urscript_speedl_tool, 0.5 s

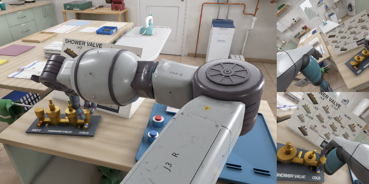R -209 475 646, -2 100 0, 38 1 92, 21, tips 21 37 153, 34 78 155, 9 78 154. L -562 233 647, 0 100 0, -22 0 -98, 119, tips 21 14 152, 30 -130 154, 6 -130 154. Camera 547, 0 51 86, 100 1 0

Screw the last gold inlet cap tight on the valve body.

speedl(in_tool([0.001, 0.000, -0.001, 0.00, 0.00, 1.30]), a=5) # right
rq_move(242) # right
set_thumb([0.000, 0.000, 0.000]) # right
set_index([0.000, 0.000, 0.000]) # right
set_middle([0.000, 0.000, 0.000]) # right
speedl(in_tool([0.000, 0.000, 0.000, 0.00, 0.00, 0.00]), a=5) # left
rq_move(0) # left
set_thumb([0.000, 0.000, 0.000]) # left
set_index([0.000, 0.000, 0.000]) # left
set_middle([0.000, 0.000, 0.000]) # left
